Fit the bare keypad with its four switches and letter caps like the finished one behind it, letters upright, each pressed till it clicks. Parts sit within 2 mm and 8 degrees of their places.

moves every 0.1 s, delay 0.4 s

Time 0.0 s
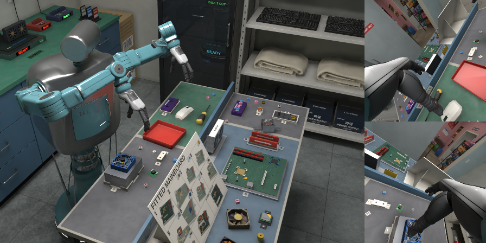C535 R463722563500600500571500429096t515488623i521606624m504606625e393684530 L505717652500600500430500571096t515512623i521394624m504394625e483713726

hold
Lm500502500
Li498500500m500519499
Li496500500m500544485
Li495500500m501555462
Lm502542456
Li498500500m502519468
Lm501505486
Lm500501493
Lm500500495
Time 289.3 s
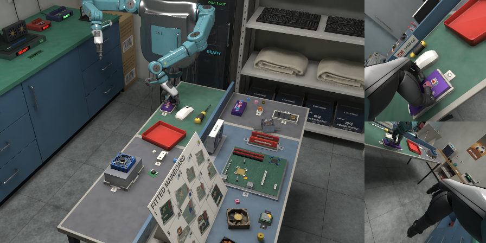C535 R387743766501600500512500401072t515488623i515606624m506544574e356698857 L491779683493600503408493538015t517474605i517433608m506456574e528706730

hold
Lt503503501
hold
hold
Lt503502501
hold
hold
hold
Lt503501501
hold
hold
Lt503502501
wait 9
L499504500500500501500
L499504500501500504500
L499504500501501506500t504502501
L499504500502501506500
L498504500502500506500
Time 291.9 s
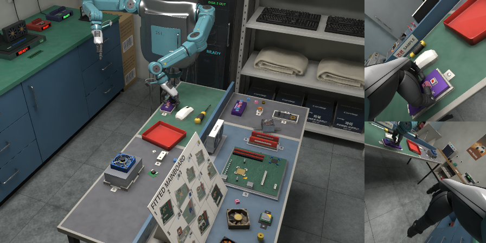C535 R387743766501600500512500401072t515488623i515606624m506544574e356698857 L491779683493600503408493538015t517474603i517433608m506456574e528707730

L498504500502500506500
L498504501502500506500
L497505501502500507500
hold
L495505501501501503500i499499503
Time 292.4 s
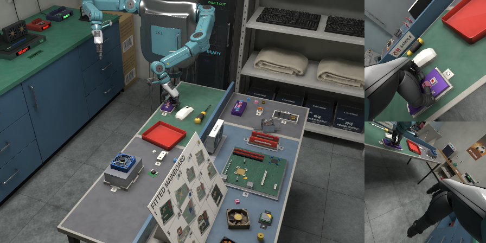C535 R387743766501600500512500401072t515488623i515606624m506544574e356698857 L491780683485599507409483538015t517474603i517433607m506456574e532707729

L494505502
Lt503502500i499499504
L493506503
L492506503i499499505
L491506503
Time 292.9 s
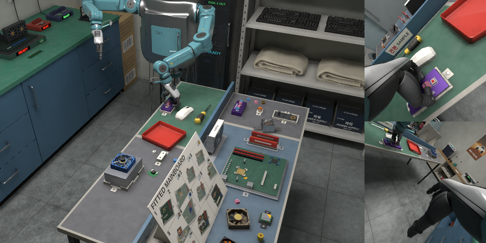C535 R387743766501600500512500401072t515488623i515606624m506544574e356698857 L491780683478597509410476537016t517475604i518434605m506456574e535707729

Lt504503500i499498505
L491506504
Lt505504500i499498505
Li499498506
hold
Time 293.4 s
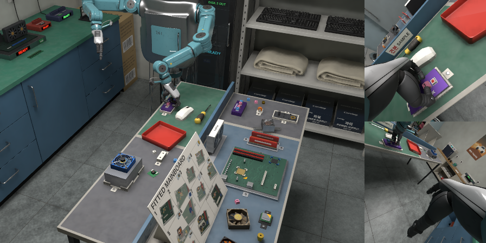C535 R387743766500600500512500401072t515488623i515606624m506544574e356698857 L491780683479597509410477537015t516475604i518433606m506456574e534707729

Lt506505500
Li499498506
Lt506506500
hold
Lt506506500i498497506
hold
Lt507507500i498496506
hold
Lt507508500i498495506
hold
Lt508508500i498494506
hold
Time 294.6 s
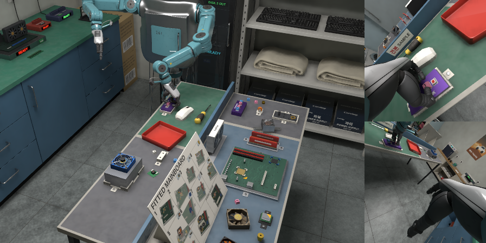C535 R387743766500600500512500401072t515488623i515606624m506544574e356698857 L491779683480598509410478537015t517476605i517434607m506456574e534707729

Li498493506
Lt509508500
hold
Li498493506
Lt509509500i498492506
hold
hold
Lt508509500i497492506
hold
Li497491506
Lt508509500
hold
hold
Lt507509500
hold
Li497490506
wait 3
Lt506509501i497490506
hold
hold
Lt505516501i496483504
L491508504500500501500t503521502i495478503
L491509504499500498500t503522502i495476503
L491511504498501496500t504523502i496482502
L490512505497502494500t506522501i501505497
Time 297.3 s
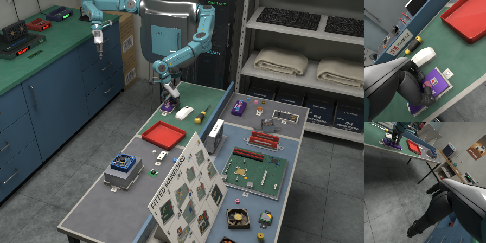C535 R387743766500600500512500401072t515488623i515606624m506544574e356698857 L491779683480597509410478537015t516474605i517433608m506456574e534707729

L489514506497501493500i502512497
L489514506496501493500i502512497
L490515506496501492500t507520500i501506499
L490515505497502492500
L490515505497502492500
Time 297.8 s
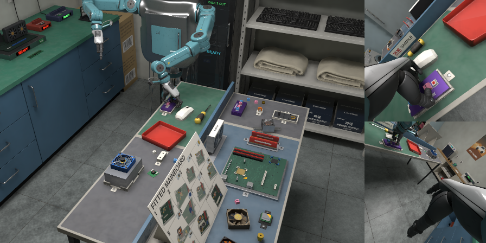C535 R387743766500600500512500401072t515488623i515606624m506544574e356698857 L491779683486599506408485537027t515476607i514412610m506456574e531707729

L490515505496501492500t508519500
hold
L490515505
Lt508519500
L490515505
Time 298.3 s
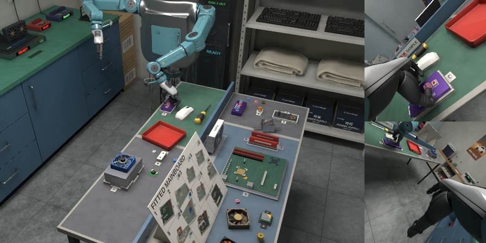C535 R387743766500600500512500401072t515488623i515606624m506544574e356698857 L491778683499600501408499538021t515476607i516424608m506456574e524707731

Lt509519500
L491515505
Lt509520500
hold
Lt509520500
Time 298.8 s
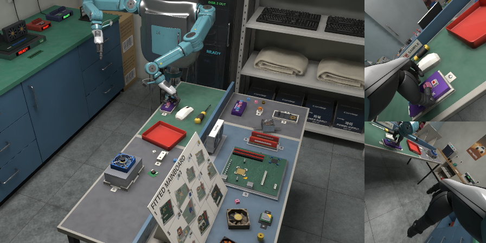C535 R387743766500600500512500401072t515488623i515606624m506544574e356698857 L491778683504600498407504538020t515474607i516424608m506456574e522708732

hold
hold
Lt510520499
hold
hold
hold
Lt510520499
hold
Lt511520499
hold
Lt511521499
hold
Lt511521499
hold
hold
hold
Lt512521499
hold
Lt512522499
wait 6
Lt511522499
hold
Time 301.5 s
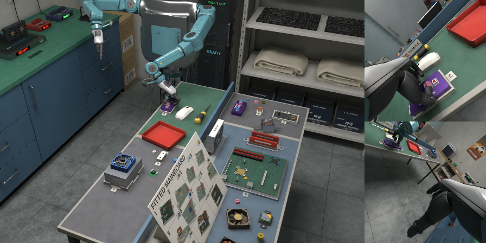C535 R387743766500600500512500401072t515488623i515606624m506544574e356698857 L491778683504600498407505538019t518474607i516424608m506456574e522708732

Lt511523499
Lt510523499
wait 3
Lt509522499
hold
L490515502500505499500
L490514502500509499500
L490514502500512499500t509522499e499500500
L489513502500513499500
L490513502500513499500
L490513502500513499500
L489513502500513499500
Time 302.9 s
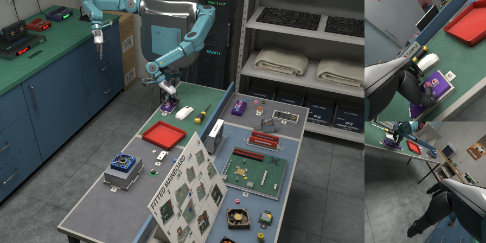C535 R387743766500600500512500401072t515488623i515606624m506544574e356698857 L491778683505600498410505544020t517475607i516424608m506456574e523708731

L489512502500513499500t508521498
L490512503500513499500t508520498
L490512503500513499500t506517498
L499501499499508498500t495494498
Lt493491498m500501501
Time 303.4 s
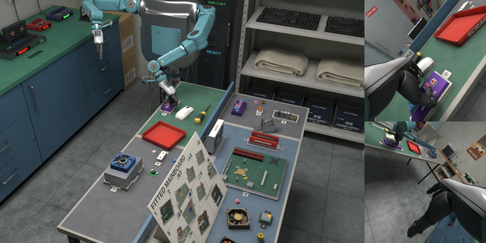C535 R387743766500600500512500401072t515488623i515606624m506544574e356698857 L491778682506600497422507562021t517476607i516424608m506456574e528704730

Lt494492498
hold
Lt498497499
hold
Lt498498499
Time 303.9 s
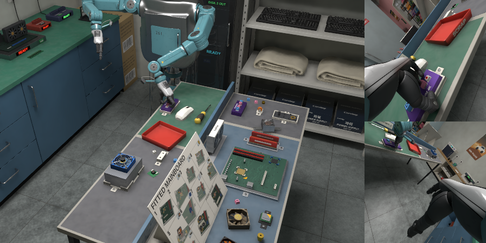C535 R387743766500600500511500401072t515488623i515606624m506544574e356698857 L488780682507600496432507573031t518486607i516424608m506456574e529705729

Lt498498499
hold
Lt498498499
hold
Lt497497498
hold
hold
hold
Lm500499500
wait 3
Lt497498498
Lm500501500
hold
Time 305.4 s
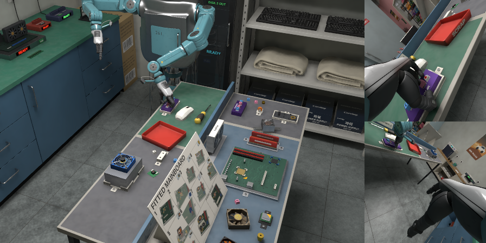C535 R386743766501600500512500401072t515488623i515606624m506544574e356698857 L488780683507600496432508573028t516483607i516424608m506456574e529705730

hold
hold
hold
Lm500500501
hold
hold
hold
hold
Lt498499498
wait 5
L502498499m500500502
L502494499500501501500
L502487499501502502500
L503481499501503502500m500500499
L503478499502505503500t500501500
L503479499502505503500t502502501e516482497
L503481499502505503500
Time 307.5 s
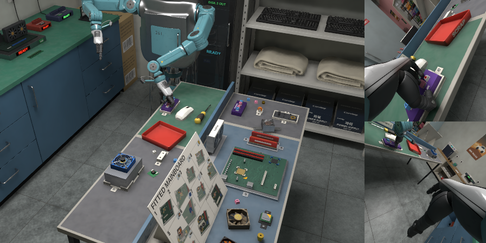C535 R386743766501600500512500401072t515488623i515606624m506544574e356698857 L487780683506600496433507573027t516482606i516424608m506457575e529704729

L502485500502504502500
L502490499
L501494499501501501500
hold
L500499500
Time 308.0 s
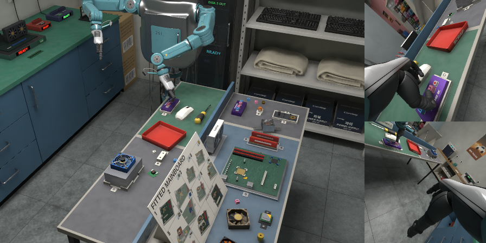C535 R387743766501600500512500401072t515488623i515606624m506544574e356698857 L489769682501600498438502579027t516482606i516424608m506457575e537696728

hold
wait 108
L505494501500501500500t501495500i501505500
L512487503500504500500
L527481505500515500500i500505500
L542480508500525500500t500498500i500505500
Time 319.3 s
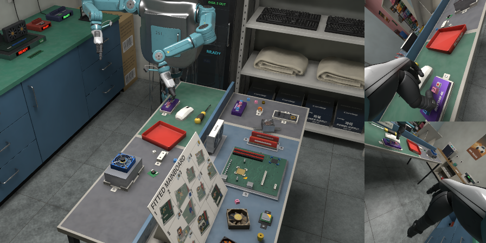C535 R387743766501600500512500401072t515488623i515606624m506544574e356698857 L489766682500600500440500580027t516482606i516424608m506457575e539694728

L552486511500531500500i500505500e579484516
L555493512501533500500t500499500e581489526
L556498513501533500500t500500499m500500499
L557499513501533500500t500499500m500499500
L558500513501533499500i500501500
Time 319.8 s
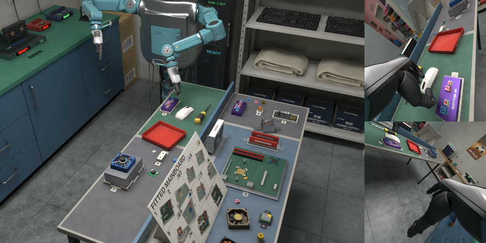C535 R386743766501600500512500401072t515488623i515606624m506544574e356698857 L500759684500600500458500591019t517478606i517430608m506457575e556689729

L557501513500532499500t500498500i500503499m500500499
L553501512500530500500i500500499m500501500
L549500510500528500500t500498499i500502499
L546500510500527499500t501498500i500498500m500500501
L546500510501527499500i500499501
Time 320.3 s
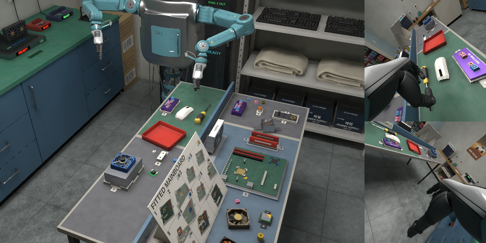C535 R387743766501600500512500401072t515488623i515606624m506544574e356698857 L527757691500600501512500599017t517476606i517433608m506456574e597689749

L547500510501528499500
L549501510500529500500
L552501512500531500500
L553504512501533500500
L553510512501534500500
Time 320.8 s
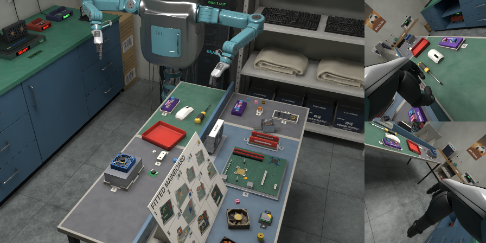C535 R387743766501600500512500401072t515488623i515606624m506544574e356698857 L556757698500600500564500577013t517473606i518433607m506457574e613697773

L551519512501535500500
L547527511500534499500
L536529508500528499500
L524526506500521499500
L515520504501512499500
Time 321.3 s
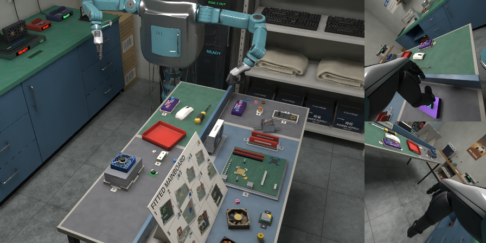C535 R387743766501600500512500401072t515488623i515606624m506544574e356698857 L584759704499600500595500531013t518473606i518433608m506457574e615698777

L510514503e494508491
L506508501
hold
hold
hold
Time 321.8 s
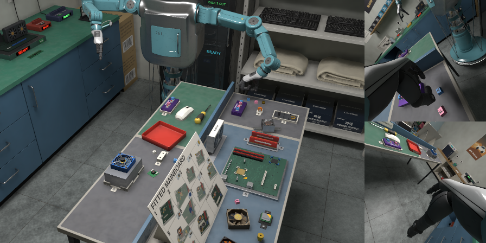C535 R387743766501600500512500401072t515488623i515606624m506544574e356698857 L601772708499600500599501488013t518473606i518433608m506457574e608698763

hold
hold
hold
hold
hold
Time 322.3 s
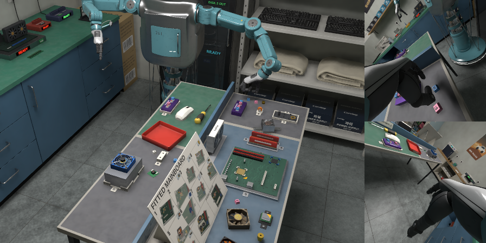C535 R387743766501600500512500401072t515488623i515606624m506544574e356698857 L602774708500600500599500487013t518473606i518433608m506457574e608699763

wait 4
L500505501500501500500
L499512501
L499520500500502500500
L499525499499502500500
L499522500
L500516500
L500509500
Le500505500
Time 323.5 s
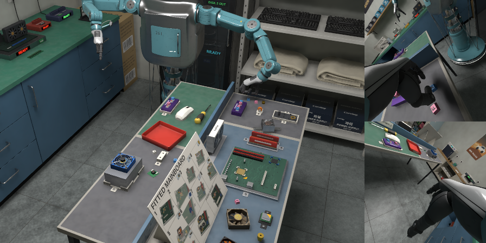C535 R387743766501600500512500401072t515488623i515606624m506544574e356698857 L602779708500600500599500486013t518473606i518433608m506457574e606701761

hold
L501500500
hold
hold
hold
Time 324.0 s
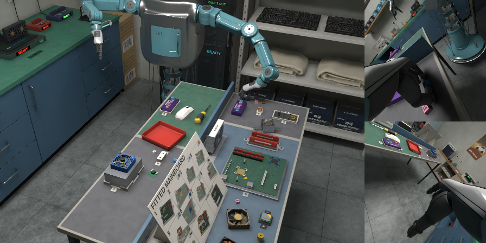C535 R387743766501600500512500401072t515488623i515606624m506544574e356698857 L602786708500600499599500485013t518473606i518433608m506457574e604705758

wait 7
Lt500496500i500504500
Lt500495500i500505500
Li501505500
Li501505500
Li501505500
Lt500499500i500505500
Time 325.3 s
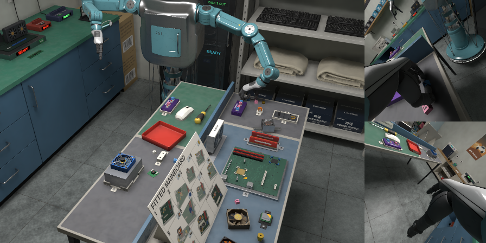C535 R387743766501600500512500401072t515488623i515606624m506544574e356698857 L602786708500600499599500485012t518472606i517434608m506457574e604705758

Lt500499500i500503500
Lt500499499i500502498m500500499
Lt501497498i501503497m500500497
Lt500495497i501505496
Lm500500497
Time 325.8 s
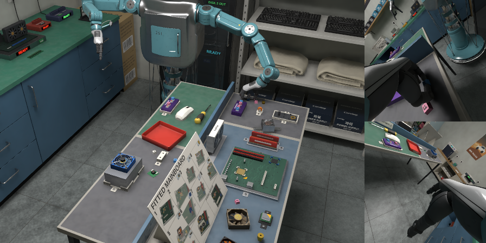C535 R387743766501600500512500401072t515488623i515606624m506544574e356698857 L602786708500600499599500485005t518468606i519440608m506457574e604705758

Lt500495498i501507497m500500497
Lm500500497
Lm500500497
hold
Lm500500497
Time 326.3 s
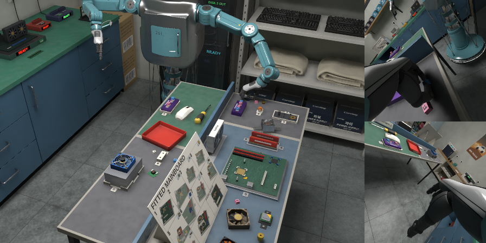C535 R387743766501600500512500401072t515488623i515606624m506544574e356698857 L602786708500600499599500485004t518468606i518440608m506457571e604705758

hold
Lm500500497
L500499500
L500493500501499500500
L499483500501496500500m500499498
L494470498500485500500
